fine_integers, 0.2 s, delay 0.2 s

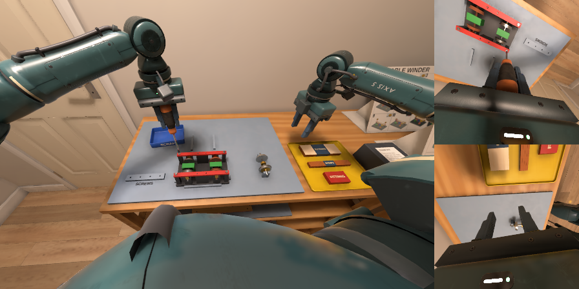R 389 -430 159, 0 0 -100, -100 8 0, 50. L 476 2 227, 0 0 -100, 6 100 0, 29. Base. Head -18 47. Camera 105 -25 499, 65 -21 -73, -31 -95 0
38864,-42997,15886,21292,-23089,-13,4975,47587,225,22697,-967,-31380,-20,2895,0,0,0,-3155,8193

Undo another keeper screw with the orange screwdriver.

38838,-43008,15881,21289,-23087,-17,4975,47570,243,21914,-4054,-31108,-19,0,-23,-4,-1,-3137,8191
